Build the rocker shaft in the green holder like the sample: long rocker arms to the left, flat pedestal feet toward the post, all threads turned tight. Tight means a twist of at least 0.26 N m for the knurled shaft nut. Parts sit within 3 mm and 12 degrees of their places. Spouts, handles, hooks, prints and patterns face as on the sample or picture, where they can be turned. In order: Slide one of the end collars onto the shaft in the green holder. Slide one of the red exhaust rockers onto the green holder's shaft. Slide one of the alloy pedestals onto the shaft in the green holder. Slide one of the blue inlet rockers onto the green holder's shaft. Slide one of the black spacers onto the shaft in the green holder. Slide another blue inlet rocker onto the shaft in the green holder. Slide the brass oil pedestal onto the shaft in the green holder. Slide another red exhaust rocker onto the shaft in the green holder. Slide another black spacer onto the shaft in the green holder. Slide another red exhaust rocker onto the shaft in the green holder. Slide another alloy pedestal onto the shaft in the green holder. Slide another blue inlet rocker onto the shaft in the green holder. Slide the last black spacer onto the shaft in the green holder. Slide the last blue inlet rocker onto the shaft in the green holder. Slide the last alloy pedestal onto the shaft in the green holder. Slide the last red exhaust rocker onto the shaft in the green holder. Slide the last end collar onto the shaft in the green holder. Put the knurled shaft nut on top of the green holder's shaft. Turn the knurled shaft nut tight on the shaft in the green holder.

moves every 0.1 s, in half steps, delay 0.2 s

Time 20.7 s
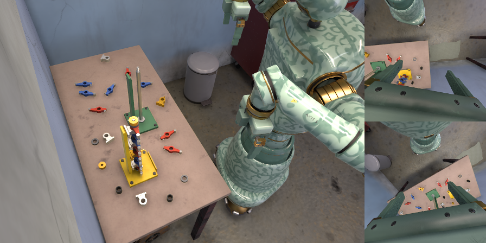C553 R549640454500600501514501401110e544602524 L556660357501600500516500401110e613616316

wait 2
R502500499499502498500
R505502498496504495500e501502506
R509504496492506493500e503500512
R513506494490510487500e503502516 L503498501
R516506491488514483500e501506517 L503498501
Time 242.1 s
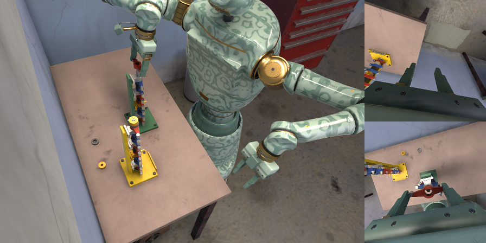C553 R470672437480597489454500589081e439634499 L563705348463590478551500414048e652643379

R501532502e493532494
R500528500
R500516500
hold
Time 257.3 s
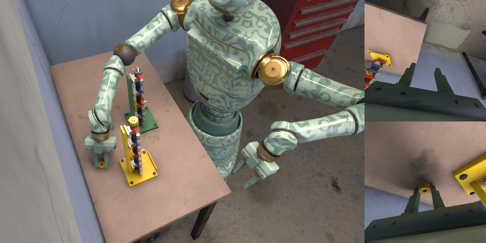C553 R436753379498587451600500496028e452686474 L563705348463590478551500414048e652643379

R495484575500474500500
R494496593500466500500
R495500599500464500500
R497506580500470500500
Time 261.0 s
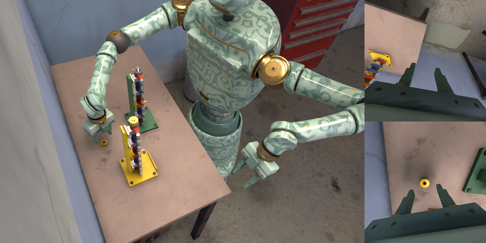C553 R434746407500600500567500574056e446675477 L563705348463590478551500414048e652643379

R498544501
R501528502
hold
hold
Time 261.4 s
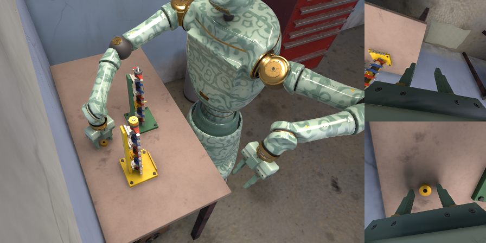C553 R434754407500600500568500574056e449680475 L563705348463590478551500414048e652643379

hold
hold
R500500500500500500460
R500500500500500500460
R500498500500500500460
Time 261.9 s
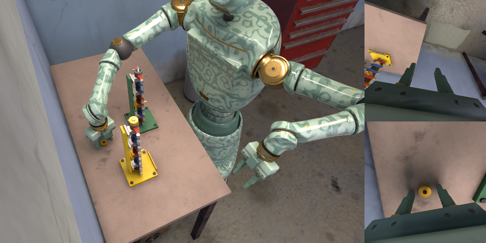C553 R434755407500600500568500574038e449680475 L563705348463590478551500414048e652643379

R500498500500500500472
hold
hold
R501484502
R501456502e483470510
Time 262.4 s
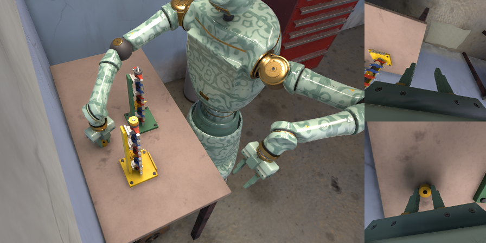C553 R434754407500600500568500574028e449680475 L563705348463590478551500414048e652643379

R506424504500496500500e476454515
R514402507500490500500e474446521
R523392512500482500500e475442522
R533392516500476500500
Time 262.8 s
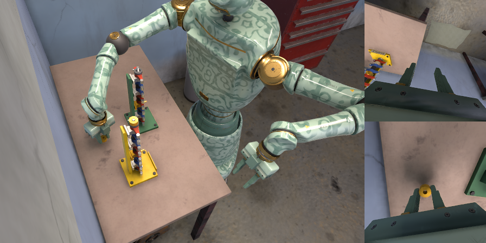C553 R435738408500600499564501577028e444672478 L563705348463590478551500414048e652643379

R538392516502472499500
R538392516502472499500
R536390516502474499500
R536392516502474499500
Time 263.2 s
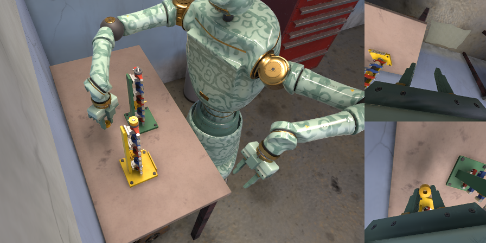C553 R443715411500600499548501588028e441660483 L563705348463590478551500414048e652643379

R538392516500474500500
R539392517500476500500
R542396525502476499500
R548404537502474499500
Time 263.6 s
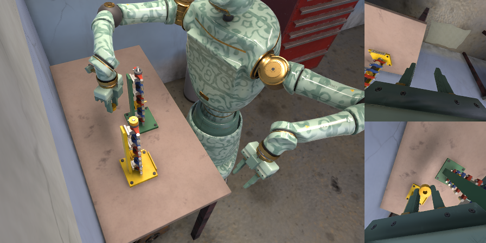C553 R449695414499600499533501594028e440646485 L563705348463590478551500414048e652643379

R551410549500474500500
R547412555500472500500
R552422562502474499500
R564442568502478499500
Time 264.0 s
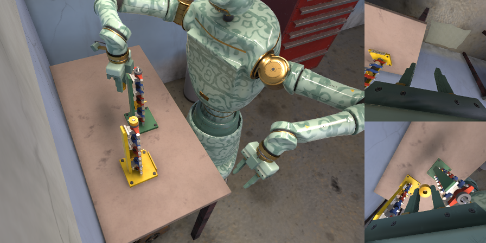C553 R461673424499600499512501599028e441634492 L563705348463590478551500414048e652643379

R567470564502484499500
R558492550502492499500
R539502533
R520502515
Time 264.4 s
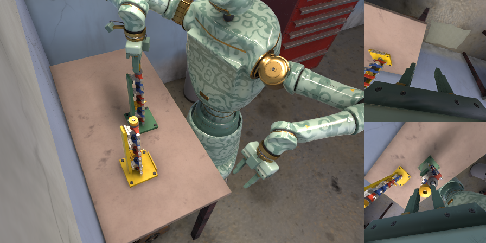C553 R472668435499600499503501600028e442626499 L563705348463590478551500414048e652643379

hold
hold
hold
hold
R491502504
